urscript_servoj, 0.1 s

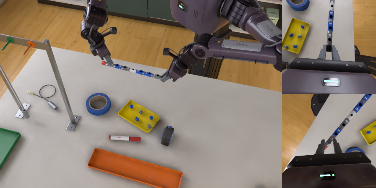R joints 115 21 -128 81 -70 45 -17, 498 -139 127, -31 11 -95, 31 95 1, 27. L joints 111 65 -120 139 -46 -6 97, 372 101 108, 23 -46 -86, -89 -46 1, 17. Torso joints 730. Base. Camera 1029 683 1086, -41 -47 -78, -75 67 0
servoj([2.0088, 0.3728, -2.2388, 1.4190, -1.2300, 0.7932, -0.3054]) # right
rq_move(192) # right
servoj([1.9358, 1.1360, -2.0952, 2.4289, -0.7973, -0.1095, 1.6889]) # left
rq_move(215) # left
set_torso([0.730])
set_base([0.000, 0.000, 0.0000])

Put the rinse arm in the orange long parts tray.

servoj([2.0765, 0.1990, -2.3876, 1.3929, -1.1897, 0.8693, -0.7089]) # right
servoj([1.9339, 1.1446, -2.0971, 2.4315, -0.7905, -0.1113, 1.6805]) # left
rq_move(255) # left
